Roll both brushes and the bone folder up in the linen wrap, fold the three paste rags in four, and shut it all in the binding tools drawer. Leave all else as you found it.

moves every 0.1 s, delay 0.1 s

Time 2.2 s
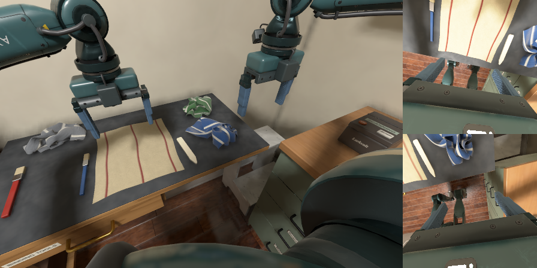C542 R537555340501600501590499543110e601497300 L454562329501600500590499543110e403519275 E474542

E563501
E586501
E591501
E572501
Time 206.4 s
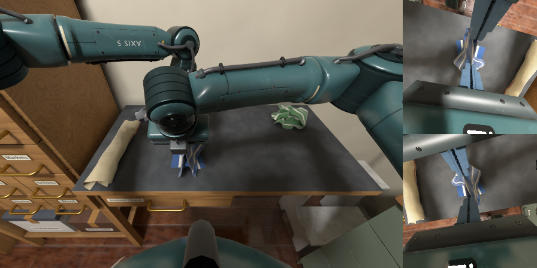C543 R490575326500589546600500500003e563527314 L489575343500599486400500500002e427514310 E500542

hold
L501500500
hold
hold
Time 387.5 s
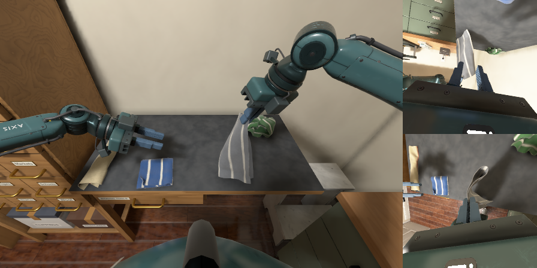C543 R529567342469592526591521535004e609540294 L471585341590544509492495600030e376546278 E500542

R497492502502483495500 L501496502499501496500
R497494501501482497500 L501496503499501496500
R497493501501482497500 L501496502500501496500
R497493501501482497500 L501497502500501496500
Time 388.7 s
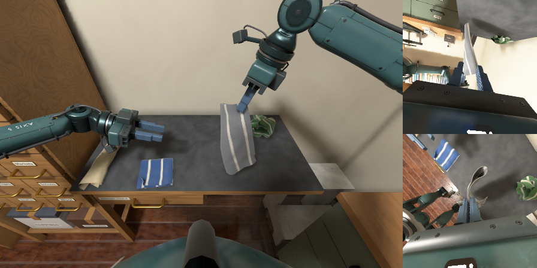C543 R526558344471595509543504590004e601533301 L471580344596527503497498600030e378551281 E500542

R498494502501483498500 L500496502500501496500
R497494501501482497500 L501496502500501496500
R497493501502482497500 L501496502500502496500
R498493501502482497500 L500497503499502496500
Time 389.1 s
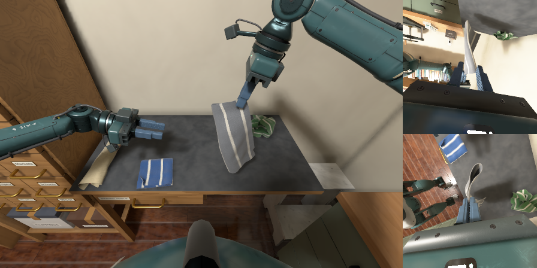C543 R525556345473596503519502598004e596532303 L472578345598521501499499600030e379553281 E500542

R498494501501484497500 L500497503499501496500
R499496501500490498500 L501497501
hold
hold
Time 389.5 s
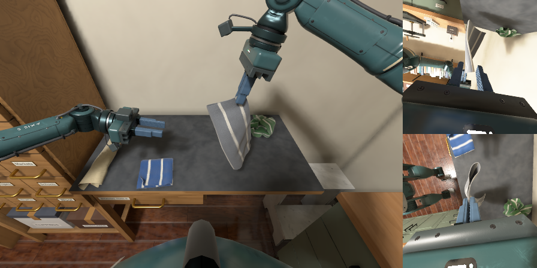C543 R524554345476597500500500600004e593530305 L472577346599517500500500600030e380554282 E500542

hold
hold
R499500500500499500500
hold
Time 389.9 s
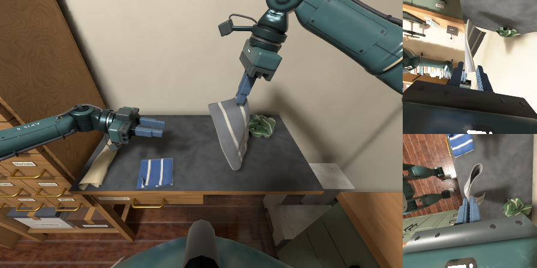C543 R524553345476597500500500600004e593530305 L472577346599517500500500600030e380554282 E500542

hold
hold
hold
hold
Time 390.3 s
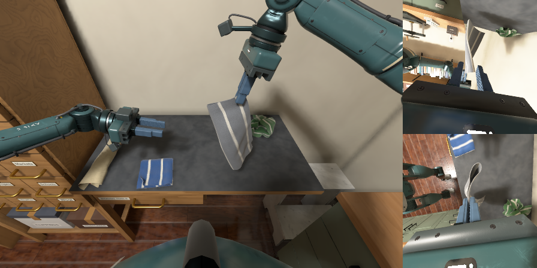C543 R524553345476597500499500600004e592530305 L472577346599517500500500600030e380554282 E500542

hold
hold
hold
hold
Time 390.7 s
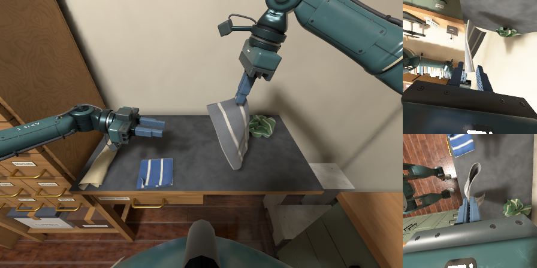C543 R524553345476597500499500600004e592530305 L472577346599517500500500600030e380554282 E500542

hold
hold
hold
hold
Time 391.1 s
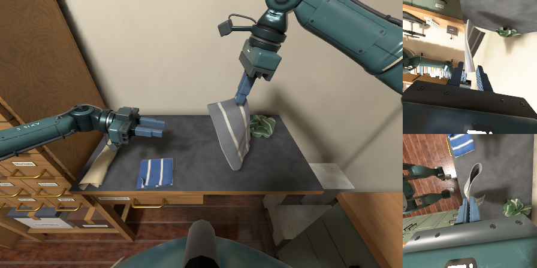C543 R524553345476597500499500600004e592530305 L472577346599517500500500600030e380554282 E500542

hold
hold
hold
hold
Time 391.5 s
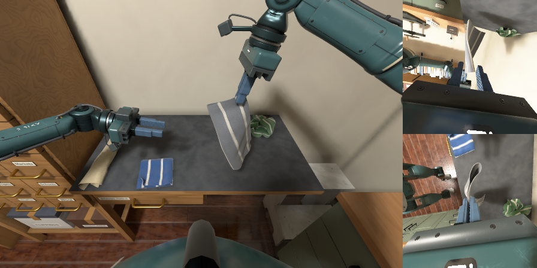C543 R524553345476597500499500600004e592530305 L472577346599517500500500600030e380554282 E500542

hold
hold
hold
hold
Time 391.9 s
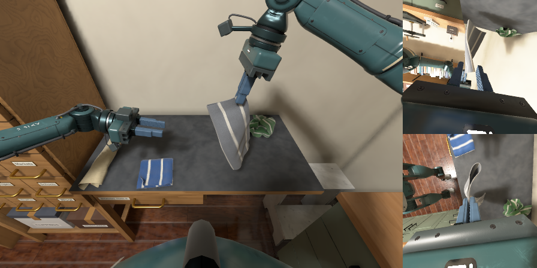C543 R524553345476597500499500600004e592530305 L472577346599517500500500600030e380554282 E500542

L506495506499503501508
L512489511498505502500
L515486514498506503500
L514486514498506503500e518489523
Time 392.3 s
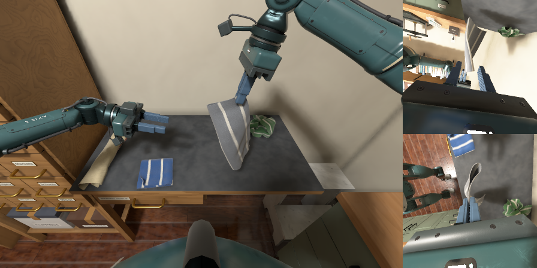C543 R524553345476597500500500600004e592530305 L475574349598519495505502600038e383553286 E500542

L514486513498506503500
L515486513498506503500
L515486514498506503500
L514486514498506503500
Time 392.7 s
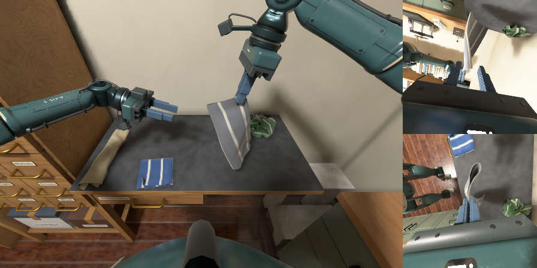C543 R524553345476597500499500600004e592530305 L481568354596523485514505599038e391549296 E500542

L514486513498506503500
L515487512498506503500
L519491506498506502500
L523495498498506502500
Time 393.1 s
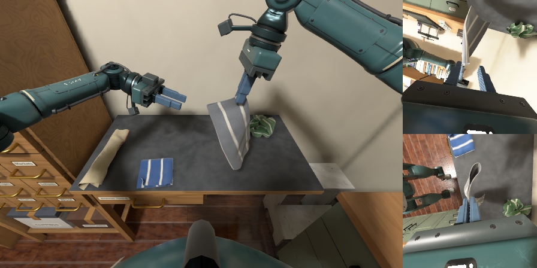C543 R524553345476597500499500600004e592530305 L487562359593526476523509597038e402545304 E500542

L525497494498506503500
L524497494498506503500
L516499496
hold
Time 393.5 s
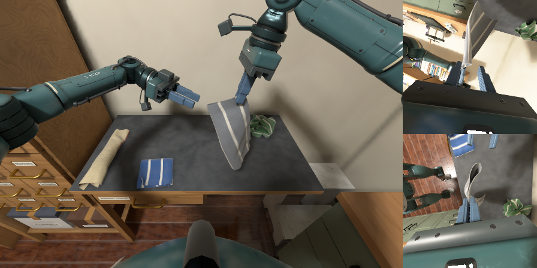C543 R524553345476597500499500600004e592530305 L497561357590529467531513594038e411543309 E500542

L500500500500500500500
hold
hold
hold
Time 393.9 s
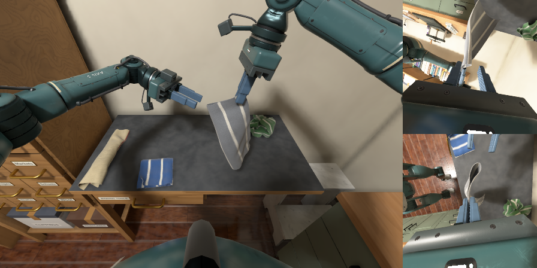C543 R524553345476597500499500600004e592530305 L498561357590529467531513594038e412543310 E500542

hold
hold
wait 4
L504502498
L509503495
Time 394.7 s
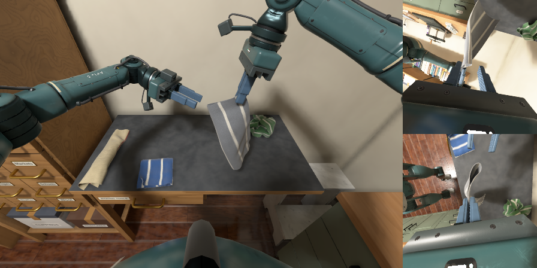C543 R524553345476597500499500600004e592530305 L498561357590529467531513594038e412543310 E500542

L511504494
L512503494
L512504494e502499501
L513504493e502498501
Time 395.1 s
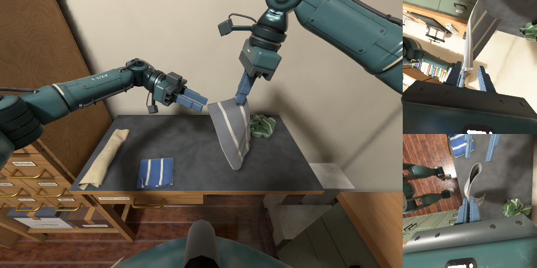C543 R524553345476597500499500600004e592530305 L503562355590529467531513594038e413544310 E500542

L513504494
L512504494
L507503497
L503501499
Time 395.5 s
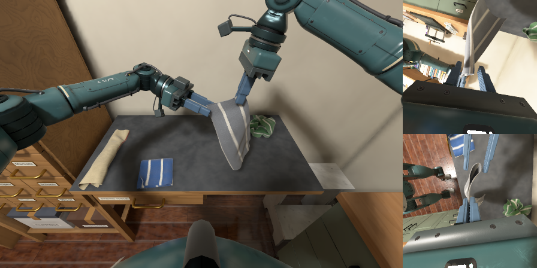C543 R524554345476597500499500600004e592530305 L508564352590529467531513594038e414544310 E500542

hold
hold
L500499500500500500496
hold
L500500500500500500496
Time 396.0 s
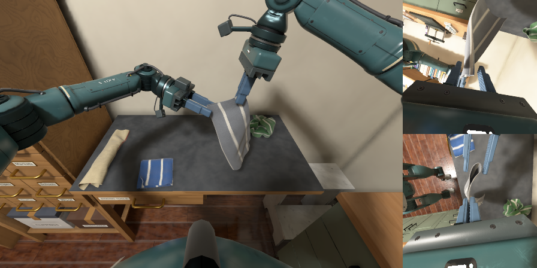C543 R524554345476597500499500600004e592530305 L508565352590529467531513594035e414545310 E500542

hold
L500500500500500500496
hold
L500500500500500500496
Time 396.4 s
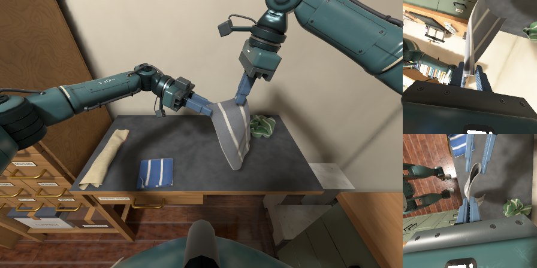C543 R524554345476597500500500600004e592530305 L508565352590529467531513594027e414545310 E500542

hold
L500500500500500500496
hold
L500500500500500500496
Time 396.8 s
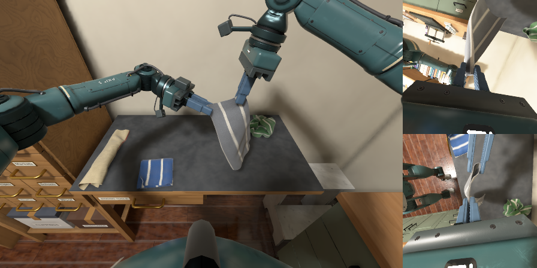C543 R524554345476597500499500600004e592530305 L508565352590529467531513594019e414545310 E500542

hold
L500500500500500500496
hold
L500500500500500500497
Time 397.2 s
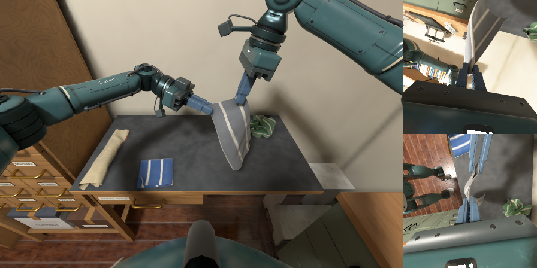C543 R524554345476597500499500600004e592530305 L508565352590529467531513594011e414545310 E500542

hold
L500500500500500500497
hold
hold
